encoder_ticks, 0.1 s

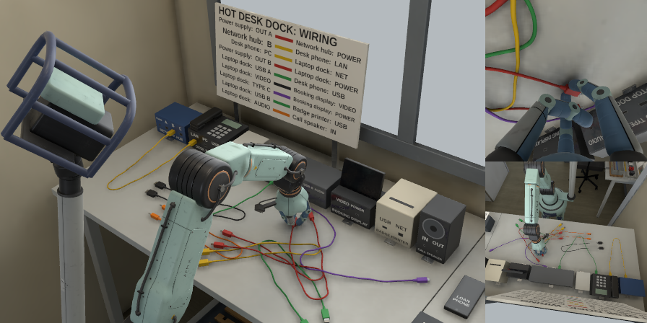R joints -4 14 95 6 45 -29, 550 57 16, 20 11 -97, 86 46 23, 22, tips 0 28 102, 13 6 148, -13 7 148. Torso joints 41. Base. Camera -488 -768 1179, 59 57 -58, 66 -75 -7
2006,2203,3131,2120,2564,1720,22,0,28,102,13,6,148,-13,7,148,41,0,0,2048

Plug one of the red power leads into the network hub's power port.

2006,2204,3132,2120,2564,1720,5,0,28,102,0,1,143,0,0,143,41,0,0,2048
